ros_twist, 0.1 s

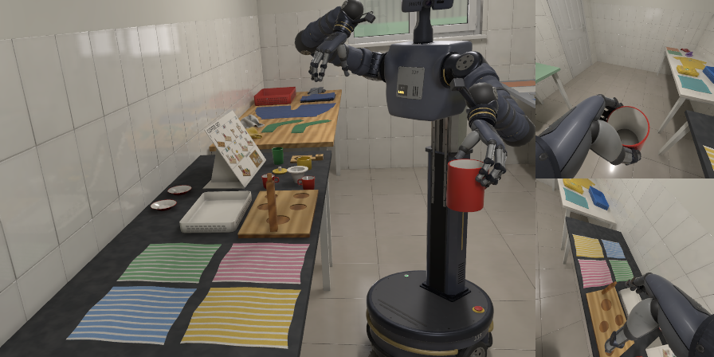R 507 25 500, 0 0 -100, 100 0 0, 96, tips 15 -12 123, 21 106 124, 4 106 125, -13 107 122, -28 104 102. L 639 627 330, 64 -12 -76, -18 -98 0, 73, tips 15 -4 125, 21 -91 125, 3 -92 125, -12 -88 122, -28 -89 109. Base. Camera 1593 1306 706, -51 -81 -31, -83 55 -8

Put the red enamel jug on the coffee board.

right_twist: {linear: {x: 0.000, y: 0.000, z: 0.000}, angular: {x: 0.00, y: 0.00, z: 0.00}}
right_gripper: {position: 0.096}
right_thumb: {thumb_x: 0.000, thumb_y: 0.000, thumb_z: 0.000}
right_index: {index_x: 0.000, index_y: 0.000, index_z: 0.000}
right_middle: {middle_x: 0.000, middle_y: 0.000, middle_z: 0.000}
right_ring: {ring_x: 0.000, ring_y: 0.000, ring_z: 0.000}
right_little: {little_x: 0.000, little_y: 0.000, little_z: 0.000}
left_twist: {linear: {x: 0.000, y: 0.000, z: 0.000}, angular: {x: 0.00, y: 0.00, z: 0.00}}
left_gripper: {position: 0.058}
left_thumb: {thumb_x: 0.000, thumb_y: 0.000, thumb_z: 0.000}
left_index: {index_x: 0.000, index_y: 0.000, index_z: 0.000}
left_middle: {middle_x: 0.000, middle_y: 0.000, middle_z: 0.000}
left_ring: {ring_x: 0.000, ring_y: 0.000, ring_z: 0.000}
left_little: {little_x: 0.000, little_y: 0.000, little_z: 0.000}
cmd_vel: {linear: {x: 0.263, y: 0.000}, angular: {z: 0.00}}
